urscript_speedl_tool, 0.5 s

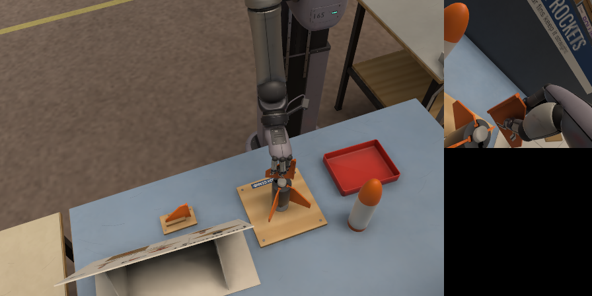R 84 812 528, -1 99 -17, 10 -17 -98, 0, tips 14 32 104, 17 43 106, 5 41 105, -11 39 102. Base. Camera 1780, -7 80 60, 100 8 0

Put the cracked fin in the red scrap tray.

speedl(in_tool([0.215, -0.044, 0.060, -0.34, 0.24, -0.93]), a=5)
rq_move(255)
set_thumb([0.000, 0.000, 0.000])
set_index([0.000, 0.000, 0.000])
set_middle([0.000, 0.000, 0.000])
set_ring([0.000, 0.000, 0.000])
set_base([0.000, 0.000, 0.000])
